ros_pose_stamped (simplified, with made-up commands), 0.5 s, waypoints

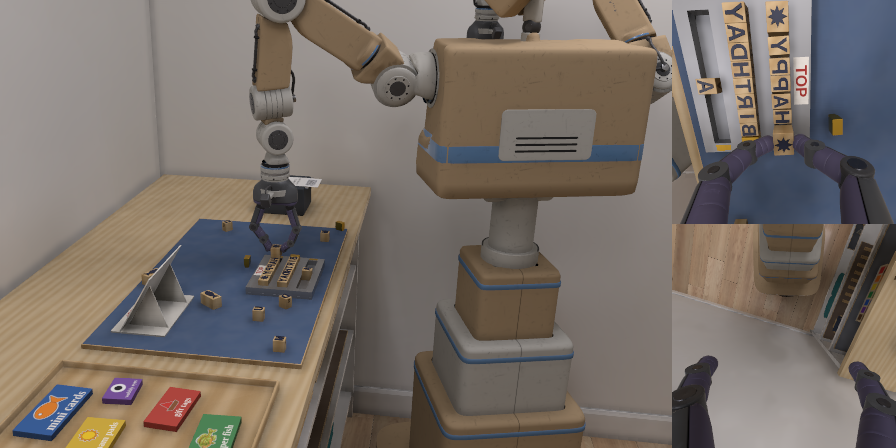R 346 -12 351, 0 0 -100, 0 100 0, 126, tips 0 -74 146, 0 74 147. L -16 527 60, 0 -1 -100, 26 97 -1, 15, tips 0 16 146, 0 -16 146. Base. Camera -1419 588 629, 93 -12 -35, -12 -99 2
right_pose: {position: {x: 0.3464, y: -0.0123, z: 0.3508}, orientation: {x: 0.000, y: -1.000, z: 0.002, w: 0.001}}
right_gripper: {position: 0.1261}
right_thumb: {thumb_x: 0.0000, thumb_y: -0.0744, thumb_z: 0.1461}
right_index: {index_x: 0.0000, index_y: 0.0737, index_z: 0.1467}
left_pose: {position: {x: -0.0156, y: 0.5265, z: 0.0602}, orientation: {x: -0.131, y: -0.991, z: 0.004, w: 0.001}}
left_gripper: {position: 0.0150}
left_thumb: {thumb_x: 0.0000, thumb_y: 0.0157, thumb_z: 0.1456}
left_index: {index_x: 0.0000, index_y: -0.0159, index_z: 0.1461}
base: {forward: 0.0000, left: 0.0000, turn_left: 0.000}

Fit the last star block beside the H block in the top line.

right_pose: {position: {x: 0.3465, y: -0.0124, z: 0.3508}, orientation: {x: 0.000, y: -1.000, z: 0.002, w: 0.001}}
right_index: {index_x: 0.0000, index_y: 0.0736, index_z: 0.1468}
left_pose: {position: {x: -0.0158, y: 0.5266, z: 0.0490}, orientation: {x: -0.131, y: -0.991, z: 0.003, w: 0.001}}
left_gripper: {position: 0.0005}
left_thumb: {thumb_x: 0.0000, thumb_y: 0.0079, thumb_z: 0.1427}
left_index: {index_x: 0.0000, index_y: -0.0043, index_z: 0.1418}
base: {forward: 0.0002, left: 0.0000, turn_left: 0.000}
